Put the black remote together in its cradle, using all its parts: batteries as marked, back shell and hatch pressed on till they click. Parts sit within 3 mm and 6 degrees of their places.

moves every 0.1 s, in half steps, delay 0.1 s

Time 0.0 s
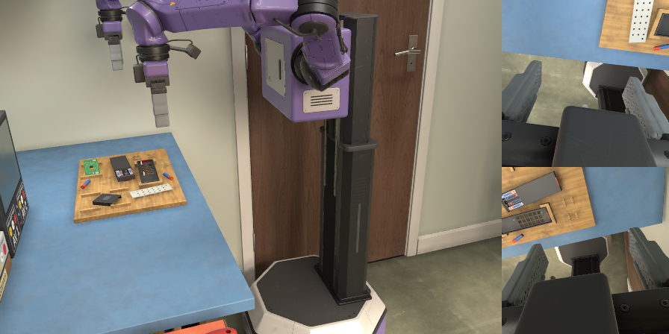C523 R402562604500600500478500598094e475503645 L450575501500600500478500598094e532518484

hold
B500500503
B500500512
B500500526
L502500498 B500500539
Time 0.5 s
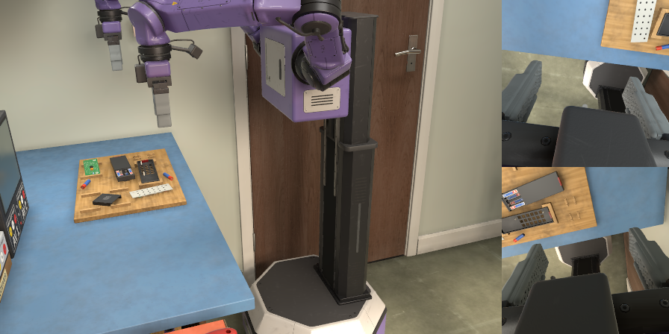C523 R402562602500600500476500597094e475503645 L452575499500600500476500597094e533518484

L503500495 B500500551
R503498495 B500500560
R501500496 L504500497 B500500569
B500500575
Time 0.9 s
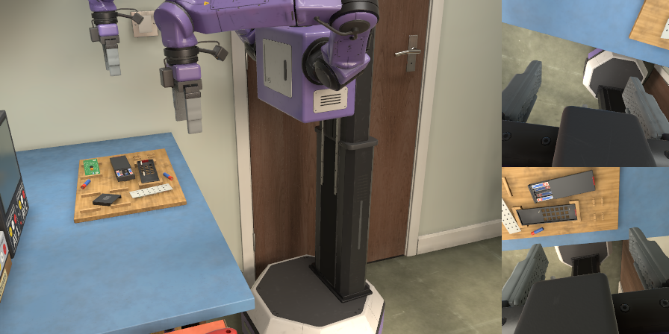C523 R405562579500600500462500592094e470503634 L469575485500600500462500592094e550518483

R502500498 B500500579
B500500581
B500500581
B500500579
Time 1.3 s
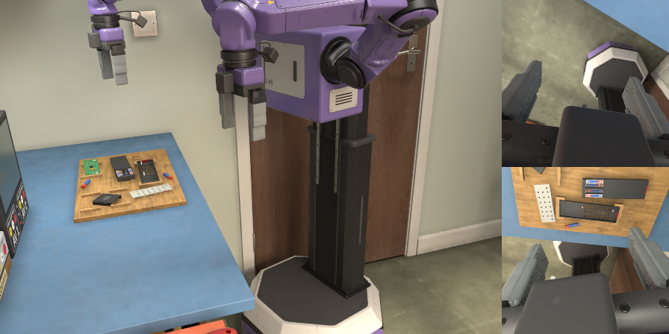C523 R415562546500600500442500581094e466503615 L499575470500600500442500581094e578518486

B500500574
B500500567
R498500502 B500500558
B500500548
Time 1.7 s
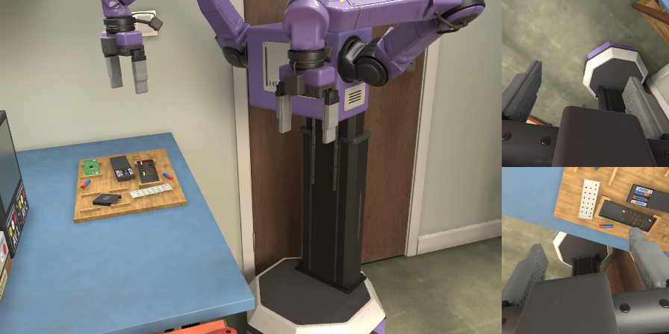C523 R431562519500600500426500568094e467503597 L529575462500600500426500568094e604518494

B500500537
R496500503 L496498503 B500500524
R496500503 B500500511
R495500505 L494500501
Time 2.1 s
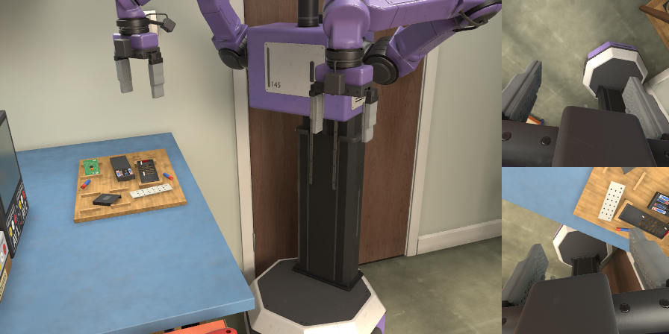C523 R440562509500600500420500560094e469503587 L543575461500600500420500560094e616518501

hold
hold
hold
hold
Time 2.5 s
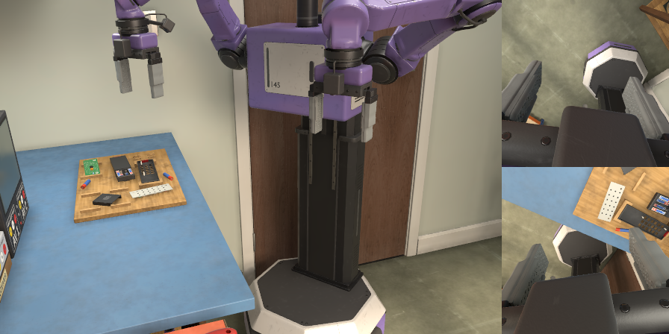C523 R439562509500600500420500560094e469503587 L542575461500600500420500560094e616518501

R497514505500504500461
R491532508500508500500
R482560515500514500500
R477582520500518500500
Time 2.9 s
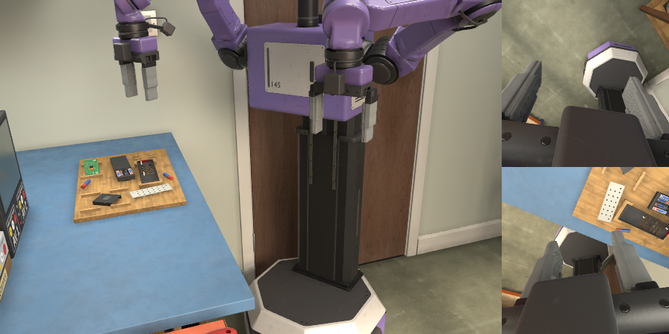C523 R438565510500600500422500563055e468503588 L542575461500600500420500560094e616518501

R470602526500524500500
R468614528500526500500
R465620531500528500500
R467622532500528500500
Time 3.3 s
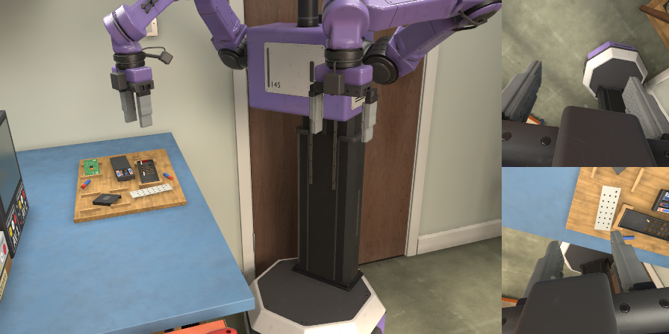C523 R433583514500600500432500573055e467504587 L542575461500600500420500560094e616518501

R467622532500528500500
R467620530498528500500
R466614528498528502500
R470604526498524502500
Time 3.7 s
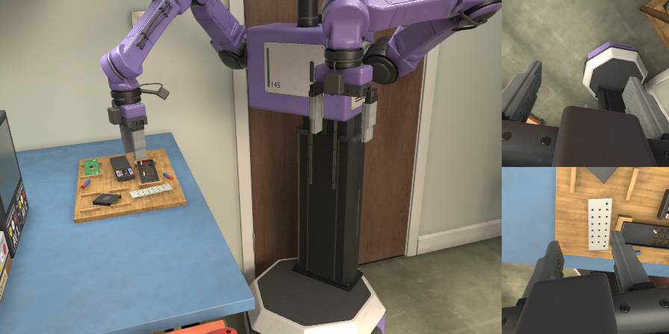C523 R427604519501600500445500584055e463509584 L542575461500600500420500560094e616518501

R477582520500520502500
R485562517500514500500
R490538510500510500500
R493524507
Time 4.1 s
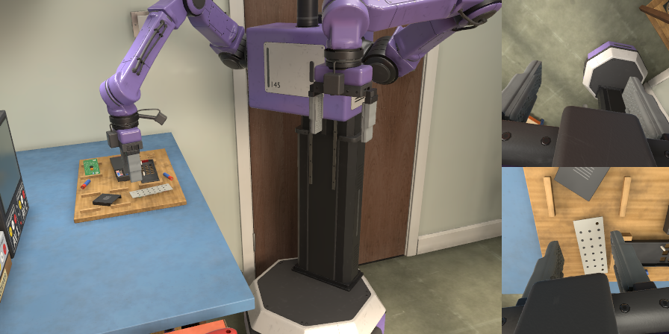C523 R423619523500600500455500589055e460514581 L542575461500600500420500560094e616518501

R494512503
R498508502500502500500
hold
R500502502
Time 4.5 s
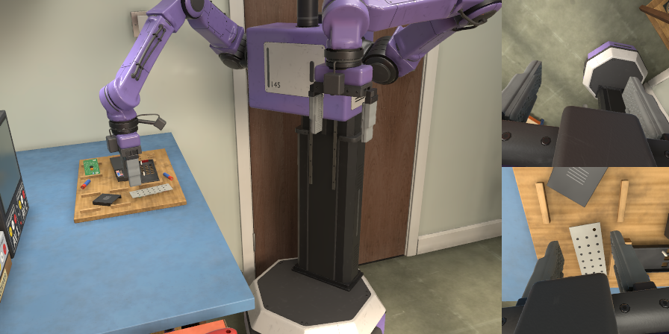C523 R422621523500600500457500590055e459516580 L542575461500600500420500560094e616518501

hold
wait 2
R500512500
R500524498
R500538498500500502500
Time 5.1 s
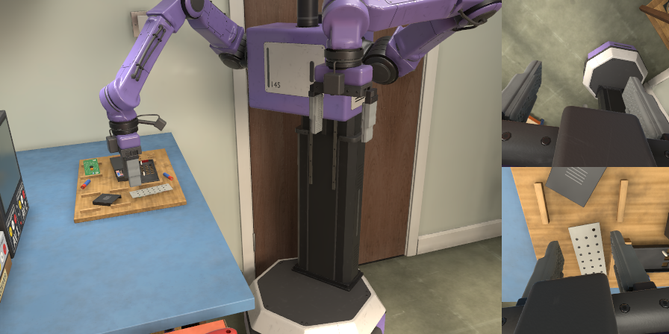C523 R422622524500600500457500590055e459516580 L542575461500600500420500560094e616518501

R500542498
R502536500
R502528500
R500516502
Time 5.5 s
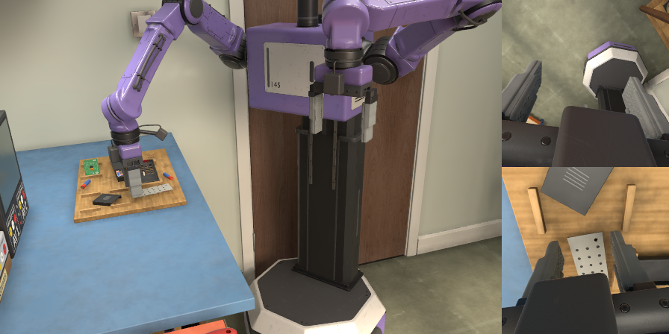C523 R422628523500600501457499590055e458520578 L542575461500600500420500560094e616518501

R500512502498500500492
hold
R500502500
hold
